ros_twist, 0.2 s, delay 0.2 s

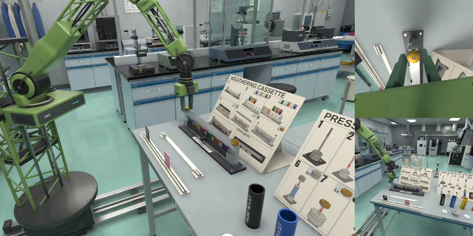R 849 158 104, 0 0 -100, 61 79 0, 36. Base. Camera 1138 -853 519, -29 87 -40, 95 30 -4

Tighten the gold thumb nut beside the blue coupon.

twist: {linear: {x: 0.000, y: 0.000, z: 0.000}, angular: {x: 0.00, y: 0.00, z: 0.00}}
gripper: {position: 0.036}
cmd_vel: {linear: {x: 0.000, y: 0.000}, angular: {z: 0.00}}
